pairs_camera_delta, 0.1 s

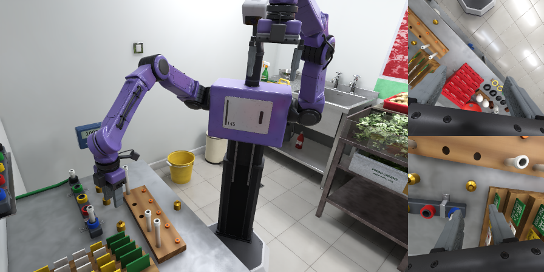R -294 205 785, -5 90 44, 81 30 -51, 42. L 171 -161 616, -4 89 44, 96 16 -23, 94. Base. Camera 704, 4 -89 -44

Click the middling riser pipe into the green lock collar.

R: position x=+60 y=+11 z=+3 rotation rx=+0.1 ry=+0.1 rz=-0.3 | L: position x=+0 y=+0 z=+0 | base forward=+0 left=+0 turn_left=+0.0
